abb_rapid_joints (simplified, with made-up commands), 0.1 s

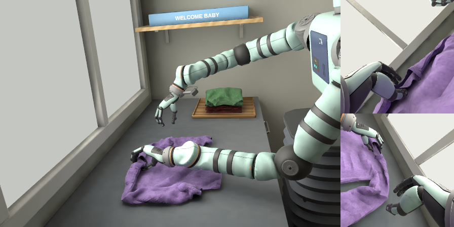R joints 64 47 -61 82 76 -56 35, 609 -150 865, 1 0 -100, 86 50 1, 31, tips 13 18 105, 18 61 105, 3 62 105. L joints 31 2 -12 68 -39 -14 55, 660 94 810, 69 -12 -71, -70 12 -71, 23, tips 13 -21 104, 17 -57 105, 4 -56 105. Torso joints 250. Base. Camera 339 958 1290, 21 -92 -32, -98 -20 -9
T_ROB_R: MoveAbsJ [64.4,47.2,-61.3,81.9,75.5,-56.2,35.4], v10, fine, tool0;
T_ROB_R: g_MoveTo 31.3;
T_ROB_R: Set_thumb [12.9,17.7,104.7];
T_ROB_R: Set_index [17.8,61.3,105.3];
T_ROB_R: Set_middle [3.5,62.0,105.0];
T_ROB_L: MoveAbsJ [31.0,2.2,-11.7,67.7,-39.3,-13.5,54.6], v10, fine, tool0;
T_ROB_L: g_MoveTo 22.7;
T_ROB_L: Set_thumb [12.9,-21.5,104.3];
T_ROB_L: Set_index [17.4,-57.4,105.1];
T_ROB_L: Set_middle [3.6,-56.1,105.2];
Set_torso [249.6];
Set_base [0.0,0.0,0.0];

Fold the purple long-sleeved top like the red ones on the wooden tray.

T_ROB_R: g_MoveTo 31.7;
T_ROB_R: Set_thumb [13.1,17.4,104.7];
T_ROB_R: Set_index [17.8,61.7,105.5];
T_ROB_R: Set_middle [3.5,62.0,105.4];
T_ROB_L: g_MoveTo 15.7;
T_ROB_L: Set_thumb [12.9,-24.5,104.3];
T_ROB_L: Set_index [17.4,-53.4,105.0];
T_ROB_L: Set_middle [3.6,-51.1,105.2];
Set_base [0.1,0.0,0.0];
